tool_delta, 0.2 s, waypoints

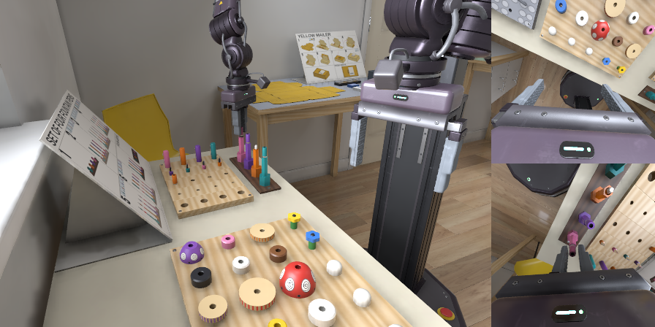R -26 306 914, 0 100 -1, -54 -1 -84, 19. L 207 206 417, 0 100 0, -69 0 73, 110. Camera 1133, -1 42 91, 100 3 0

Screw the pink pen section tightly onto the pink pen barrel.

R501499500500500443500 L500500500500500500500
